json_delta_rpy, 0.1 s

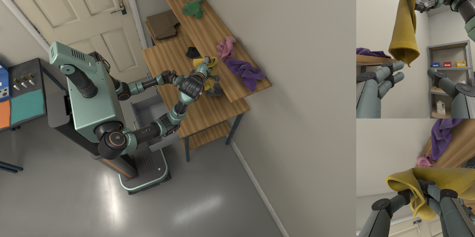R 604 -25 1385, 65 66 -38, -18 -36 -92, 0, tips 0 -7 146, 12 7 147, -12 9 147. L 547 66 1125, 41 -81 42, -87 -48 -8, 41, tips 0 30 145, 12 -29 147, -12 -28 147. Base. Camera 277 -608 2148, 10 43 -90, 93 -35 -6

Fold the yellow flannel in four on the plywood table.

{"left": {"grip": 0.32}}
